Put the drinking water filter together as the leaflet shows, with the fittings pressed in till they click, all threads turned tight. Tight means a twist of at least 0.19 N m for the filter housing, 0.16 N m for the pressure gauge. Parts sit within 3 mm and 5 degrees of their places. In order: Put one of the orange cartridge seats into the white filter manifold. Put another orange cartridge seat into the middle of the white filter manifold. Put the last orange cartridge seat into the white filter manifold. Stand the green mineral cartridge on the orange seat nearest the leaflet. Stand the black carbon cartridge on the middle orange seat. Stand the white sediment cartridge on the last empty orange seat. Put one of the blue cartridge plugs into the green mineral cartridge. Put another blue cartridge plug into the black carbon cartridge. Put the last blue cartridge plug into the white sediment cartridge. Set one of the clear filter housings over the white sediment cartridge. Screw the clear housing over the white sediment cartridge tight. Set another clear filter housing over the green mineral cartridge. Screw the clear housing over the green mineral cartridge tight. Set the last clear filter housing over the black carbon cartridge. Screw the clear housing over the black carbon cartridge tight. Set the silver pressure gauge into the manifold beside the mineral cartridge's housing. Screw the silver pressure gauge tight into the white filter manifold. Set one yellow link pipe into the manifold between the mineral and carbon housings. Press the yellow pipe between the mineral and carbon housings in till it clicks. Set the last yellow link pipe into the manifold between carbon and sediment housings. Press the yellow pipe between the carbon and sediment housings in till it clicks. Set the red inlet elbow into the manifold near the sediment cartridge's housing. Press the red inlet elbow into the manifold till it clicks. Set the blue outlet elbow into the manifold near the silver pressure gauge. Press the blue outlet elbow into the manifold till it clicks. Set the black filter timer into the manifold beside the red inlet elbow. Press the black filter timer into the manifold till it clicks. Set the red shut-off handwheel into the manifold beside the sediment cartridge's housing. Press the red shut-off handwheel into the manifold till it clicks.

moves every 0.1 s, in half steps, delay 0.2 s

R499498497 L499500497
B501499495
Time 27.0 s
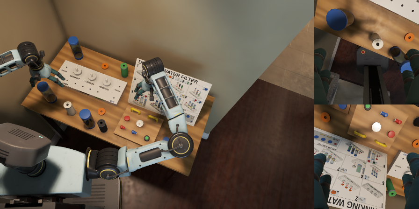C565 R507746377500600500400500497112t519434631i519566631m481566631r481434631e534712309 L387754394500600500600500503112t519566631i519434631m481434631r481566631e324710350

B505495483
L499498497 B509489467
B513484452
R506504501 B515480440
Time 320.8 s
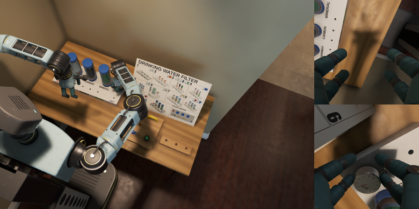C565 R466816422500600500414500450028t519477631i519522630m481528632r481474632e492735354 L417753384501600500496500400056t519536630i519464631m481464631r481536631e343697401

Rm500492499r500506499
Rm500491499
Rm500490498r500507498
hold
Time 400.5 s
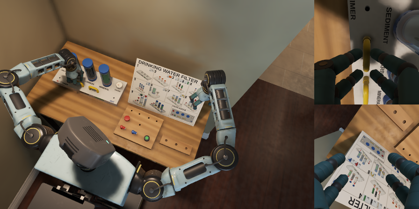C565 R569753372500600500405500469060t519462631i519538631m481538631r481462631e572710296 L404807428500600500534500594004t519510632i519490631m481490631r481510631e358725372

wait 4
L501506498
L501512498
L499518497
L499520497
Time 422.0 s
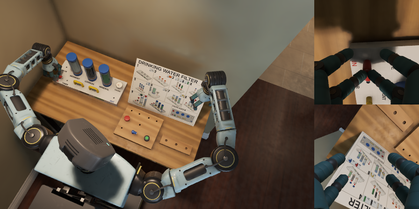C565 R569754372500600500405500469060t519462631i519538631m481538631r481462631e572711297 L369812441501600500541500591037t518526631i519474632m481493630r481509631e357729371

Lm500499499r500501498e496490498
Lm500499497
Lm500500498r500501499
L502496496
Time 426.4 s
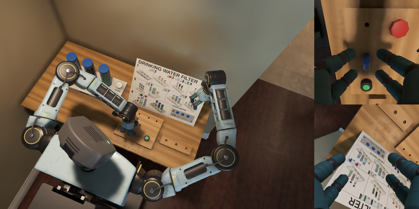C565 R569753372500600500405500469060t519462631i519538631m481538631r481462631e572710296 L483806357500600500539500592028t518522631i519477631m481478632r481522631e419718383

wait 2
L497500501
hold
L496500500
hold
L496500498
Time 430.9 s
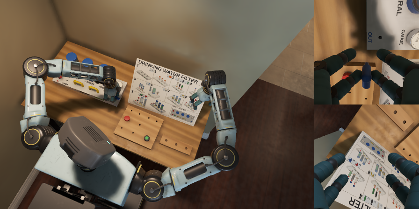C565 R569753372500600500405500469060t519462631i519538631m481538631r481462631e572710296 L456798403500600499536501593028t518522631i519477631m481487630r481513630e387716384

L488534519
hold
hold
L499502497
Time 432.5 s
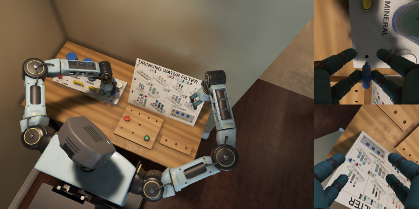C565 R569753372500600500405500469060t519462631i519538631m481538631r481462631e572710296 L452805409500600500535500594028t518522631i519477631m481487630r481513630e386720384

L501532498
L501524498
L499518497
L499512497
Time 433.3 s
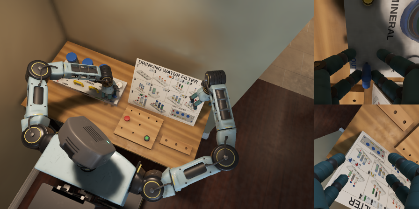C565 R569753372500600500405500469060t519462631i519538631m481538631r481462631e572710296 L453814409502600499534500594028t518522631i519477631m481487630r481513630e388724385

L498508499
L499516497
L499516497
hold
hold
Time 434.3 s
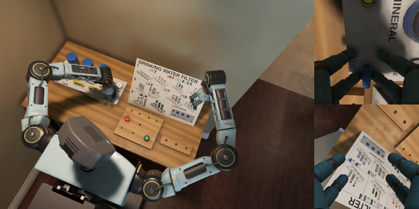C565 R569753372500600500405500469060t519462631i519538631m481538631r481462631e572710296 L453816409502600499534500594028t518522631i519477631m481487630r481514630e388725385

L498488499t500506500i500494500m500495500r500505500
L498474499501500503500t500503500i500497500m500489500r500511500
L497464501m500490501
L497462501502500505500r500507501
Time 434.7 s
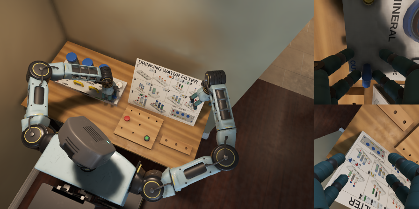C565 R569754372500600500405500469060t519462631i519538631m481538631r481462631e572710296 L453814409502600499534500594037t518527631i519473632m481479630r481521630e388724385

L497472501
hold
hold
hold
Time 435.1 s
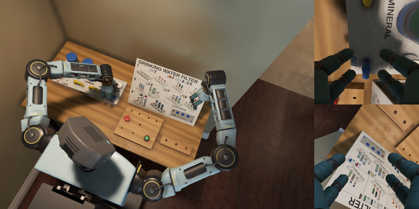C565 R569753372500600500405500469060t519462631i519538631m481538631r481462631e572710296 L453810409500600500534500594037t518526631i519473632m481475631r481526631e388722385

hold
Lm500511501r500488501
hold
Lm500512501r500488501
Lm500511499r500489499
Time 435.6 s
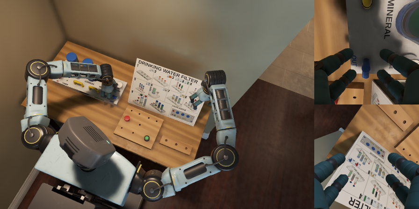C565 R569753372500600500405500469060t519462631i519538631m481538631r481462631e572710296 L453810410500600500534500594037t518526631i519473632m481481632r481519632e388722385

hold
hold
hold
hold
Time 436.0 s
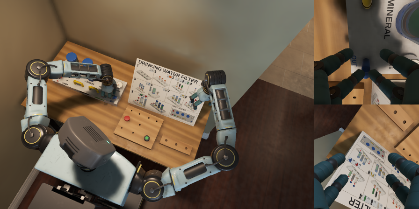C565 R569753372500600500405500469060t519462631i519538631m481538631r481462631e572710296 L453810410500600500534500594037t518526631i519473632m481491631r481509631e388722385

hold
L499506497
L499514497
L499522497
L498524499
L498526499
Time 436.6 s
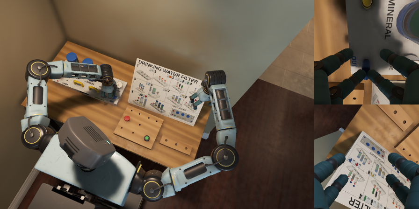C565 R569753372500600500405500469060t519462631i519538631m481538631r481462631e572710296 L453812409500600500534500594037t518526631i519473632m481492631r481509631e388723385

L498530499r500499500
L498530499m500499503r500498500
Lm500500503r500497500
L497516501m500502503r500496500
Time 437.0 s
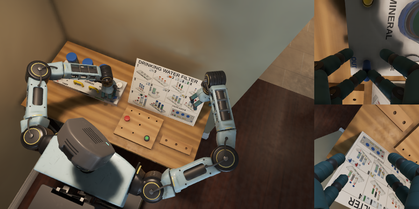C565 R569753372500600500405500469060t519462631i519538631m481538631r481462631e572710297 L453812409501600500534500594037t518526631i519473632m481493629r481509631e388724385

L497504501m500503503r500495500
L497494501
L498486499
L498486499m500498499r500499498
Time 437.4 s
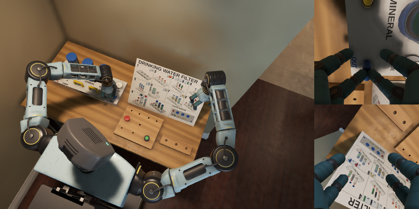C565 R569754372500600500405500469060t519462631i519538631m481538631r481462631e572710297 L453812409501600499535500594037t518526631i519473632m481493632r481509632e388724385

Lm500495498
Lm500497498r500501499
Lm500500499
hold
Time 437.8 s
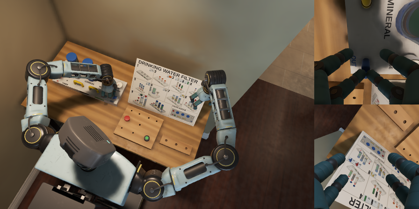C565 R569753372500600500405500469060t519462631i519538631m481538631r481462631e572710296 L453810409500600500535500594037t518526631i519473632m481490631r481507631e388722385

Lm500502500
L498504499
L499512497
L499520497
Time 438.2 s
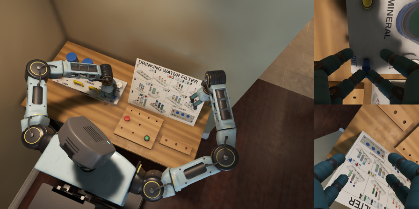C565 R569753372500600500405500469060t519462631i519538631m481538631r481462631e572710296 L453810410500600500534500594037t518526631i519473632m481491631r481508631e388722385

L499526497
L498528499
L498534499r500502501e514514504
L498536499m500501501r500502503e518510503
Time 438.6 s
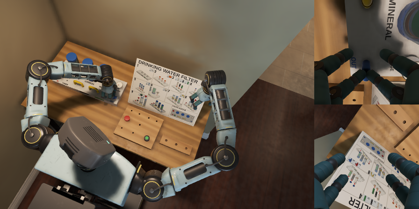C565 R569753372500600500405500469060t519462631i519538631m481538631r481462631e572710296 L453812410500600500534500594037t518526631i519473632m481492631r481507630e388724385

L498536499e518508503
L498528499m500501503r500499503e510512502
L498516499m500503502r500498502e508502501
L497502497m500505502r500498503e506496501
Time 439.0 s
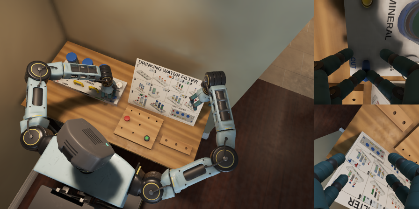C565 R569753371500600500405500468060t519462631i519538631m481538631r481462631e572711297 L453812410502600500534499594037t518526631i519473632m481491630r481507630e388723385

L499490497e504490500
L499484497m500500499r500502500e504490500
Lm500499497r500503498e500496500
Lm500496498
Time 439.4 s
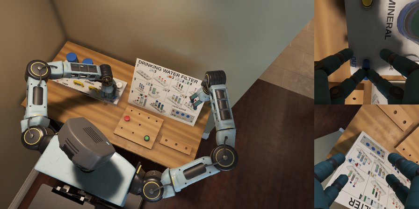C565 R569754373500600500405500469060t519462631i519538631m481538631r481462631e572711297 L453811410501600499534500594037t518526631i519473632m481492633r481507633e388722385

Lm500500499r500501499
hold
L498498499r500499501
hold
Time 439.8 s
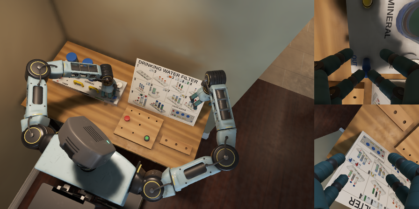C565 R569753372500600500405500469060t519462631i519538631m481538631r481462631e572710296 L453810409500600500535500594037t518526631i519473632m481491631r481509631e388722385

hold
L498508499
L499518497
L499528497
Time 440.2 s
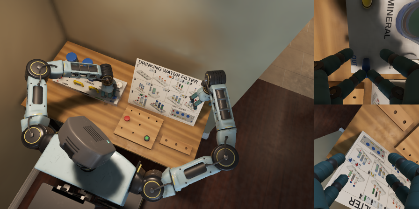C565 R569753372500600500405500469060t519462631i519538631m481538631r481462631e572710296 L453810410500600500534500594037t518526631i519473632m481492631r481508631e388722385

L499532497
L496534498m500500501
L496542498
L498542499m500499503
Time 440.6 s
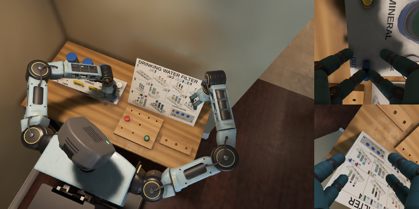C565 R569753372500600500405500468060t519462631i519538631m481538631r481462631e572710296 L453812409501600500534500594037t518526631i519473632m481493630r481508631e388723385

L497538501m500501503
L497526501m500503502r500498501
L497510501m500505502
L497494501
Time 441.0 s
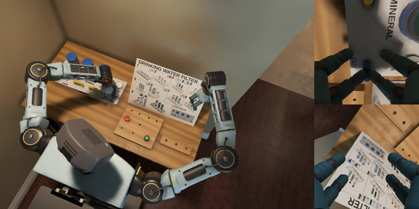C565 R568753371500600500405500469060t519462631i519538631m481538631r481462631e572710297 L453812409502600500535499594037t518526631i519473632m481494630r481509631e388724385

L499484502
L497484501m500497500r500498499
L498486499m500496499
Lm500496498
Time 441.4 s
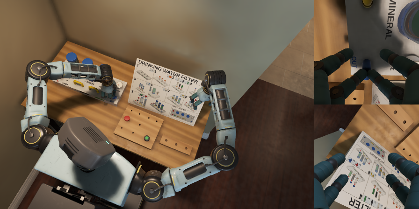C565 R569754373500600500405500469060t519462631i519538631m481538631r481462631e572710297 L453811410500600499535501594037t518526631i519473632m481493632r481508632e388723385

Lm500499499
Lm500501500r500501500
hold
hold
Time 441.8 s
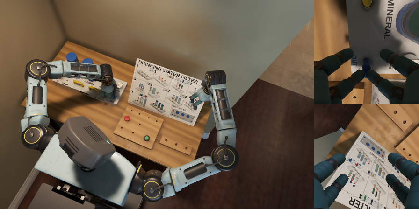C565 R569753372500600500405500469060t519462631i519538631m481538631r481462631e572710296 L453810409500600500535500594037t518526631i519473632m481491631r481507631e388722385

Lt500496500i500505499m500487500r500514500
hold
Li500504500r500512500
Li500502500
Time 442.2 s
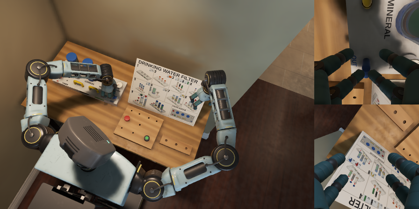C565 R569753372500600500405500469060t519462631i519538631m481538631r481462631e572710296 L453810410500600500534500594030t518523631i519477631m481481631r481518631e388722385

hold
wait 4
L499502497
L499510497
L499522497
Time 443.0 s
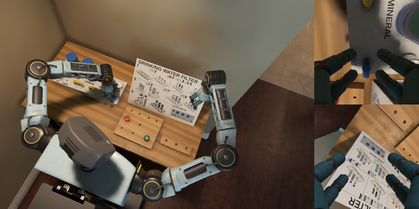C565 R569753372500600500405500469060t519462631i519538631m481538631r481462631e572710296 L452810410500600500534500594028t518522631i519478631m481478631r481522631e388722385

L498530499
L498532499
L498524499
hold
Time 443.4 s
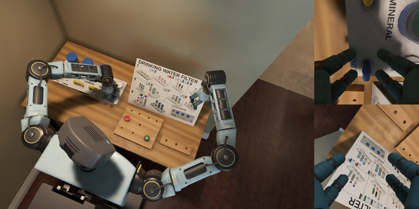C565 R569753372500600500405500469060t519462631i519538631m481538631r481462631e572710296 L452813410500600500534500594028t518522631i519478631m481478631r481522631e389724385

hold
hold
hold
Lm500511500r500490500
